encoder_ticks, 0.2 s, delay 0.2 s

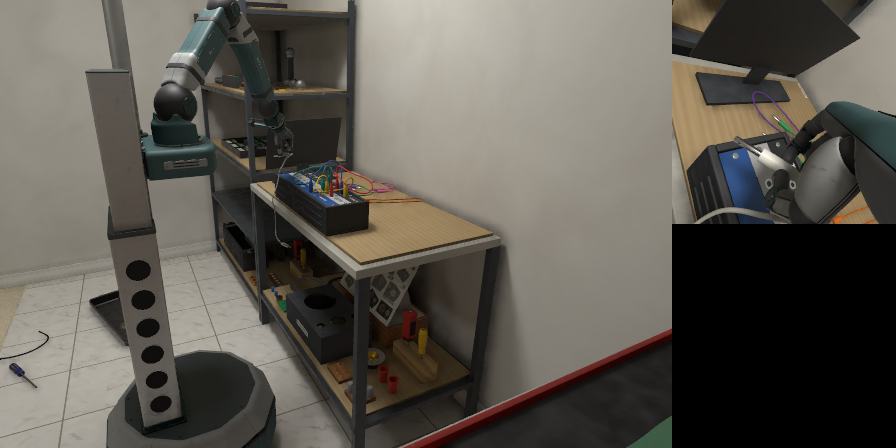R joints -36 35 118 -12 0, 485 332 973, 3 2 -100, 80 59 3, 1, tips 17 35 106, 18 59 107, 6 45 63. Torso joints 736. Base. Camera -73 -1338 1339, 40 85 -35, 91 -42 0
1634,2445,3393,1912,2048,1,17,35,106,18,59,107,6,45,63,736,0,0,2048

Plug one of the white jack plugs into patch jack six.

1689,2540,3236,1971,2049,0,18,42,103,20,53,104,7,45,63,736,0,0,2048
